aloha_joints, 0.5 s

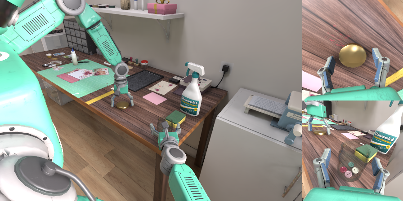R joints 39 44 110 112 -23 13 76, 524 -74 46, 64 76 -13, 77 -64 0, 101. L joints 126 -1 7 100 -12 -26 70, 511 236 11, 0 0 -100, -82 58 0, 94. Torso joints 228. Base. Camera 67 -460 540, 59 62 -52, 73 -68 3
[2.194, -0.015, 0.125, 1.741, -0.204, -0.459, 1.225, 0.81, 0.685, 0.774, 1.917, 1.950, -0.407, 0.222, 1.318, 0.87, 0.228, 0.000, 0.000, 0.000]

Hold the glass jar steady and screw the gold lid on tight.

[2.194, -0.018, 0.125, 1.740, -0.203, -0.461, 1.226, 0.49, 0.674, 0.772, 1.928, 1.949, -0.417, 0.217, 1.317, 0.53, 0.228, 0.000, 0.000, 0.000]
